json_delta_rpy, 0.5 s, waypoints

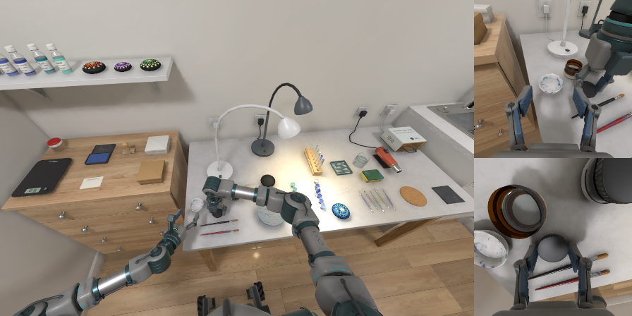R 519 0 18, 0 -1 -100, -39 -92 0, 55. L 499 127 82, 84 -40 -37, -43 -91 0, 72. Camera 117 -13 848, 65 -13 -75, -20 -98 0

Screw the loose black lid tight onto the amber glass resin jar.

{"right": {"position": {"x": 1.5, "y": 0.0, "z": 54.9}, "rotation": {"roll": 0.0, "pitch": 0.0, "yaw": 1.1}, "grip": 0.43}}
